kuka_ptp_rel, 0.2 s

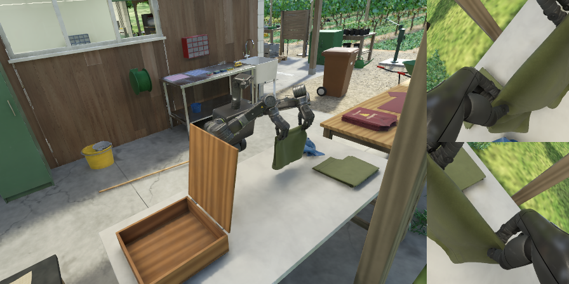R joints 119 28 -73 95 86 -98 54, 499 -65 289, -14 -4 -99, 96 23 -14, 3, tips 17 34 125, 22 54 127, 7 51 126, -13 48 122, -28 49 110. L joints 115 35 -68 94 87 -98 40, 513 124 287, -14 5 -99, -93 34 15, 3, tips 19 -36 124, 21 -56 127, 2 -52 127, -13 -47 122, -28 -49 110. Torso joints 190. Base. Camera 1310 -1131 982, -72 52 -47, 62 78 -9

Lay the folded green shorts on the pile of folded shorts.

R: PTP_REL {A1 0.03, A2 0.35, A3 0.14, A4 0.42, A5 0.11, A6 -0.05, A7 0.11}
R: GRIP(0.0)
L: PTP_REL {A1 0.12, A2 -0.06, A3 0.02, A4 0.41, A5 -0.17, A6 0.02, A7 0.39}
L: GRIP(0.3)
SET_base({forward 22.6, left 12.8, turn_left 0.04})
